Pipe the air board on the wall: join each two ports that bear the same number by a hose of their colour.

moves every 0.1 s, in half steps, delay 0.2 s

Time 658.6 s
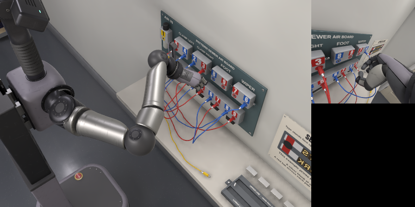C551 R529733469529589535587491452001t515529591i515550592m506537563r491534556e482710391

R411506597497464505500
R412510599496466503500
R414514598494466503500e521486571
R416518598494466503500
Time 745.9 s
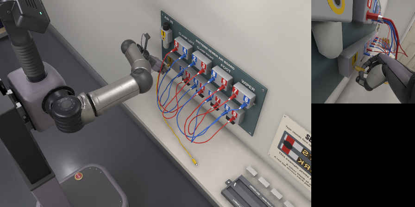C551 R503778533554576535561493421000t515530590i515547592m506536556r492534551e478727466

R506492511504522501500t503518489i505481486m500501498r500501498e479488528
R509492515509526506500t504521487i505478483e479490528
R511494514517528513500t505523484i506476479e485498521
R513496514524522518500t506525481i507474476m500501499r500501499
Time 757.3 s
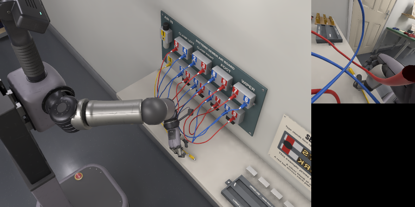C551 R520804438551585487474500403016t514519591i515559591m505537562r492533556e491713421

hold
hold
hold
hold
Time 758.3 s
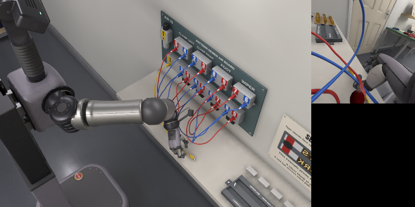C551 R521805438551585487474500403014t514521591i514558591m505537562r492533556e491714421

R511530496t500500499i500498500m500500501r500499500
Rt500495502i499505503r500500501
R498510498t499491504
Rt498496505i500497502
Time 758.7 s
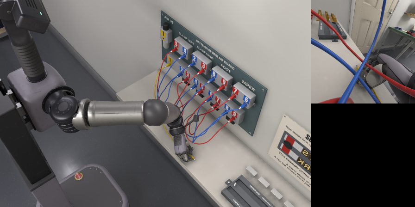C551 R527812436551585487475500403000t515530586i516548588m505537561r492534554e491718423

Rt499497502i501495500
hold
Ri501495500
Rt499499500i500495500
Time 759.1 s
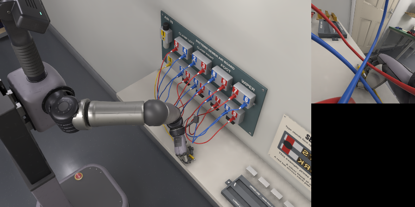C551 R527813436551585487475500403008t515523591i515551592m506537563r492534556e492719423

Ri500495500
Rt499501500i500499500
Rt501510496i502493495m500500498r500500499
Rt502519491i504486489m500500497r500500497
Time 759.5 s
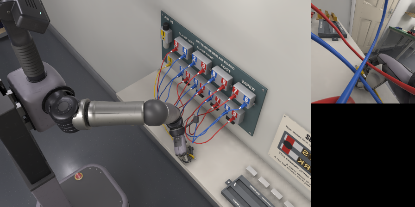C551 R526813436551585487475500403007t515522591i515547592m506537563r492534556e492719423

Rt502523487i504481484
Rt502516492i503485489m500500497
Rt502513494i503487492m500500497r500500498
R498498500t502515493i503486491r500500498
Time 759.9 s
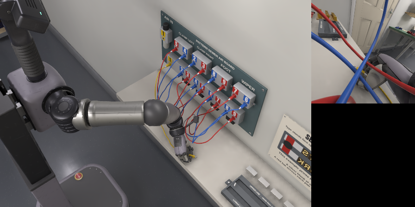C551 R527813436551585487475500403002t515526589i516545591m506537560r492534553e492719423

R498488500t502517491i504484489m500500497r500500498
R500474502t502519489i504482487r500500498
R503460504t503518490i504483487m500500497r500500498
R505454505t502514493i503487491r500500498
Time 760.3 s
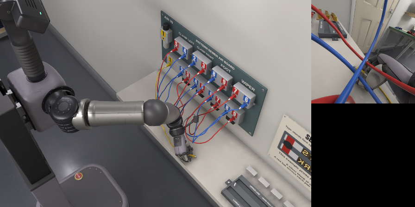C551 R526813436551585487475500403001t514527590i516545591m506537557r492534551e491719423

R503466506t502511495i502489494m500500498r500501498
Rm500501498r500501498
Rt502512495
Ri502488493r500501499
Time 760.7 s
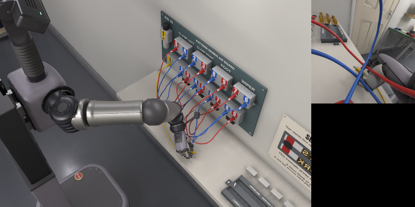C551 R527806437551585487475500403001t514527590i516545592m506537554r492534549e491715421

hold
hold
R498510498
R495522497t502513494i503487491r500501500
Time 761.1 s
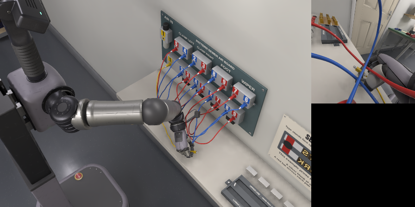C551 R527806437551585487475500403001t514527590i516545593m506538553r492535547e491715421

R493534497
R493534497t502512494i503488491
R494524499t502508496i502493494m500500502r500499502
Rt501500500i500504498m500499503r500499504
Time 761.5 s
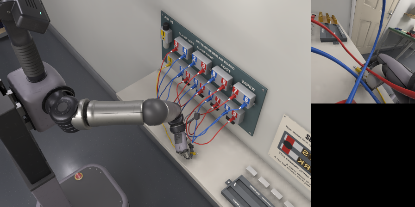C551 R527809436551585487475500403001t514527591i516544593m506538553r492536547e491717422

Rt500495500i498512499m500499508r500498508
Rt500494500i498512499m500500506r500498506
Ri497510500m500500505r500499504
Ri499504500m499500503
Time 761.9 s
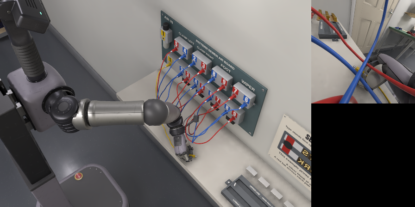C551 R526812436551585487475500403004t515526590i516549591m506537556r492535551e491719423

Ri499501500r500500501
R498496500i500499500
R492484501m500500501
R484470503
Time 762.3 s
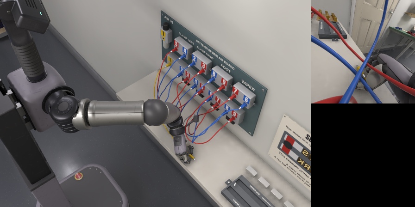C551 R526812436551585487475500403013t515522590i514558591m505537562r492534555e491719423

R467460508
R455460512
R461472509
hold
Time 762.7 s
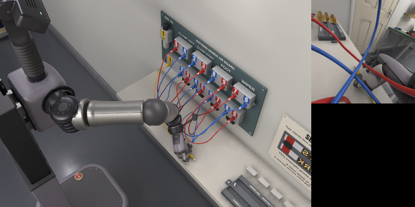C551 R524808437551585487475500403013t515521590i514557591m505537562r492534556e491716422

hold
hold
hold
hold
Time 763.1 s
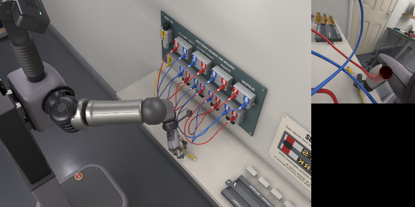C551 R520805438551585487475500403013t515521590i514557591m505537562r492534556e491713421

hold
hold
R506504499501492504500t499497500i499503500
R516510497499486508500
R527516493500476514500
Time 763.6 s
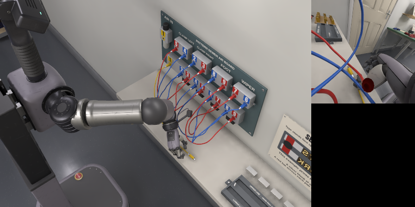C551 R520805438551585487476500403013t515521590i514557591m505537562r492534556e491713421

R533520492501472516500i500501500
R531524492502474514500t500499500
R523524494502480510500
R514524498501488506500
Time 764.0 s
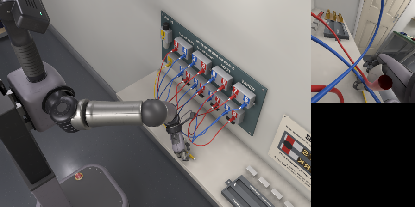C551 R524808437545589494489499401017t514519590i514560591m505537563r492534556e491714419

R506522499
hold
hold
hold
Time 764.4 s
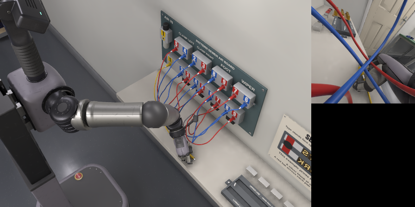C551 R527813436542591498496500400018t514518590i514560592m505537563r492534556e491716419

R498500500t501505500i501495500
hold
Ri500495500
Ri500495500
Ri500495500
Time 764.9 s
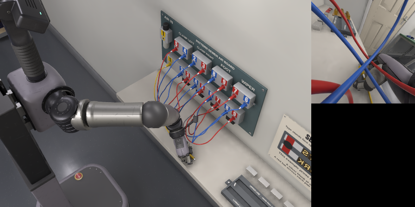C551 R527813436542591498496500400013t515521590i515557591m505537563r492534556e491716419

Rt500502500i501495500
Rt500503500i501495500
Rt500503499i501497498
Rt501512495i502490494m500500498r500500498
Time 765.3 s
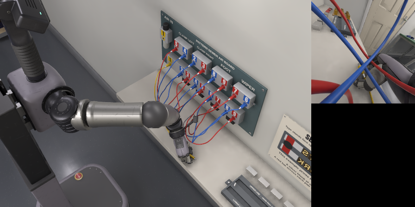C551 R527813436542591498496500400009t515523590i515552592m505537563r492534556e491716419

Rt502519490i504484488m500500497
Rt502519489i503484489r500500497
Rt502515493i503485492m500500497
R498492500t501511495i502489495m500500497r500500498
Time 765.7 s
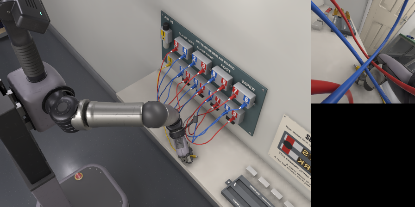C551 R527813436542591498496500400001t515528589i516548589m505537560r492534554e491716419

R498480500t501508496i502491496r500500498
R500466502m500500497r500500498
R503456506t501507496r500500498
R503460506i499492495m500500498r500500498
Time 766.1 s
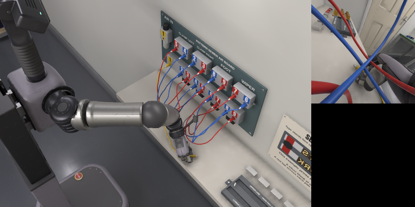C551 R527812436542591498496500400001t515529589i517547591m505537557r492534552e491716419

R503474504t501510496i499490495m500500498r500500498
hold
hold
Rt502511495i502489494m500501498r500501499
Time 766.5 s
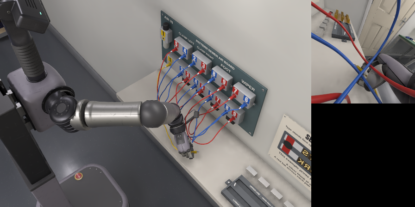C551 R527806437542591498496500400001t515528589i516547591m505537555r492534549e490712417

hold
R496498501
R486498500
R469498497t501512494r500501499
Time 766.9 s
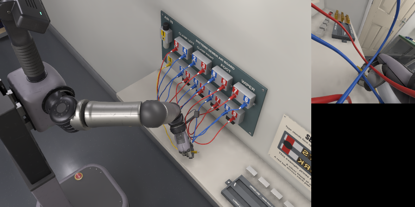C551 R528806437542591498496500400001t515528590i515546592m505538553r492534548e490712417

R442498492e497496480
R416498486e495498472
R394500484
R384500486
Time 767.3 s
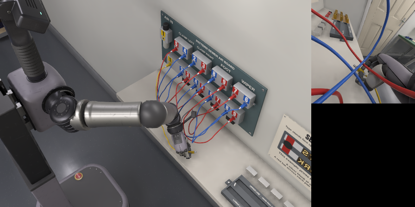C551 R523806436543590498496500400001t514529590i515546592m505538552r492535547e490711416

R382500498502498502500t502513493i503488492
R387500516503494504500t502515492i503486490
R394498543505490505500t503517490i504484488
R402498566509484506500t503519489i504482487
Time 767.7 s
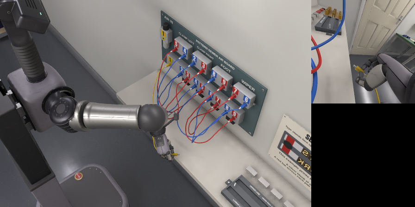C551 R505806434543590499496500400001t514529590i515546592m505538552r492536547e489711412

R409498585512480508500t503521487i505480485
R413498595512478510500t503523485i505479483
R416498600512478510500i505479482e501518585
R419496604514478510500e497518584
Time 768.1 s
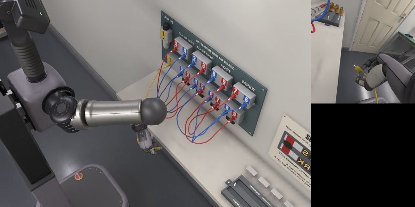C551 R488806444540592506504505400000t515529590i516546592m505538552r492536547e491712421

R421494607514478510500e491516587
R421492607514476510500t504521486i505480484r499501500e487514586
R422492609514476510500t504523484i505479482
R422490609514476510500t503519487i504482485
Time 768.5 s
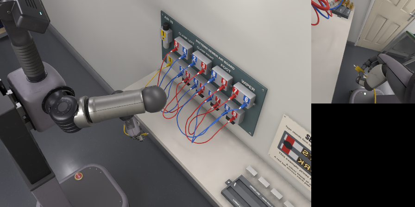C551 R474805462533593518517513402000t514529591i516546592m505538552r492536547e490715436

R426484611516478509500t502515491i503485489m500501499r500501499
R430478610516478509500t501511494i502489493
R437464604516476507500r500500499
R446448597514476508500i502488492m500499501r500499500
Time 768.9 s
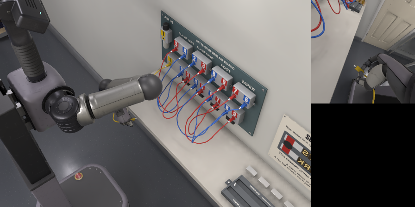C551 R461804481525592529529521407000t514529591i516546593m505538552r491537547e486717451

R464426584514476508500
R482410572514478510500
R501398563514478510500
R514392556514478508500e510450462
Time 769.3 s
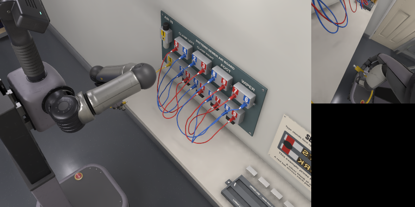C551 R451796498516591539540531414000t514529591i516546593m505538552r491536546e482714460

R528390554514478508500
R538390552514478508500t502514492i503487491
R550394552512480508500t503516490i504485489
R558398555509482506500t503518489i504483487
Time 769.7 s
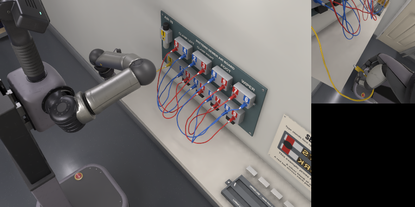C551 R453776510504587549550540423000t514529591i515546593m505538552r491536546e483703453

R567406557507488505500t503520487i505481485
R574414560t503522485i505480483
R582428563t503523484i505479482
R589438566502498500500
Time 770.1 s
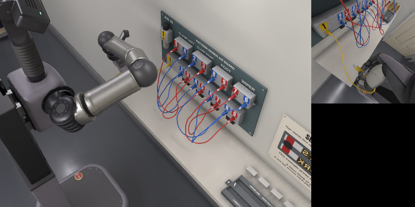C551 R462761518496585553555546430000t515529591i515546592m505538552r491536546e484699448

R593454567
R590464563
R574478552
R551486538
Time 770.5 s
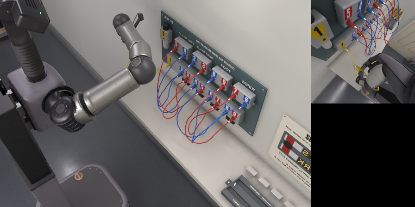C551 R477749529495584554556547432000t514529591i516546592m505538552r491536546e482697450

R526492520
R510496508
hold
Rt503519487i504481485
